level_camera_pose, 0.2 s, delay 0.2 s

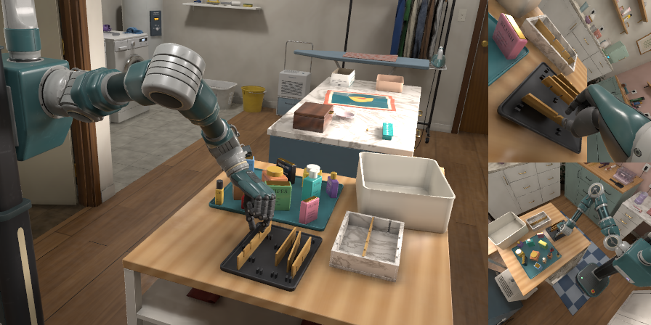R 57 555 983, -3 97 -25, 88 -9 -46, 1, tips 15 35 124, 16 59 125, 6 43 74, -10 40 66, -21 39 59. Base. Camera 618, 2 37 93, 100 -4 0
R514639496497597475588491454001t500500500i500500500m500500500r500500500l500500500 B500500500

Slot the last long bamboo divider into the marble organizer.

R514642495497597474588491454001r500500499
